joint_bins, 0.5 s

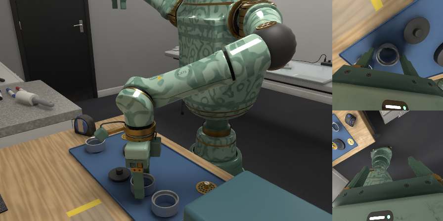R joints 137 48 -92 111 -103 135 -162, 353 -212 415, -1 0 -100, 0 -100 0, 110. L joints 89 58 -104 85 111 -82 22, 494 394 30, -1 1 -100, -50 -87 -1, 73. Torso joints 356. Base. Camera 670 907 426, -39 -84 -37, -91 42 0

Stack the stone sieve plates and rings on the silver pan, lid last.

128 128 128 128 128 128 128 255 127 128 128 127 128 129 127 77 128 128 128 128
